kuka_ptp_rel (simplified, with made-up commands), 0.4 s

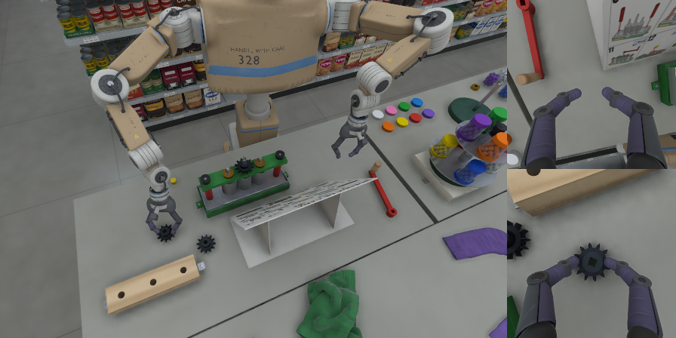R joints 83 48 -122 80 -33 -18 -136, 507 -436 28, 44 -11 -89, -23 -97 0, 38, tips 0 -28 146, 0 27 147. L joints 110 34 -124 118 -60 -7 -102, 386 248 147, 19 -1 -98, -4 -100 0, 31, tips 0 24 146, 0 -23 146. Torso joints 594. Base. Camera 885 -230 944, -52 14 -84, 20 98 3

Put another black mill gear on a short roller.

R: PTP_REL {A1 -0.01, A2 -0.02, A3 0.01, A4 -0.05, A5 0.00, A6 0.03, A7 -0.01}
R: GRIP(15.4)
R: SET_thumb({thumb_x 0.0, thumb_y 8.6, thumb_z -3.9})
R: SET_index({index_x 0.0, index_y -14.2, index_z -6.5})
L: GRIP(31.4)
